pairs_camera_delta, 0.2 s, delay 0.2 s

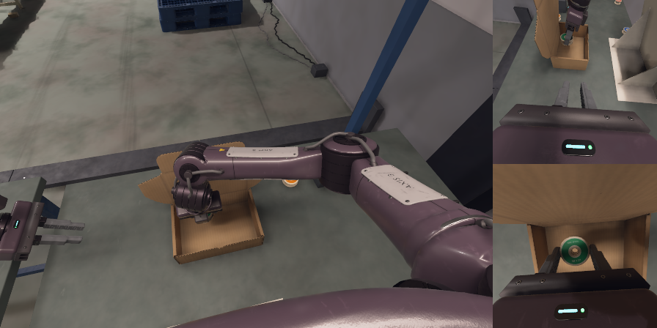R -127 141 710, -6 37 93, 97 -19 14, 57. L -393 160 558, 74 25 62, 23 78 -58, 21. Base. Head -13 53. Camera 763, 0 -60 -80

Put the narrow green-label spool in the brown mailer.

R: position x=-11 y=+40 z=+67 rotation rx=+0.1 ry=-0.4 rz=+0.1 grip=-8 | L: position x=+1 y=+0 z=+0 rotation rx=+0.0 ry=+0.0 rz=+0.1 | base forward=+0 left=+0 turn_left=+0.0
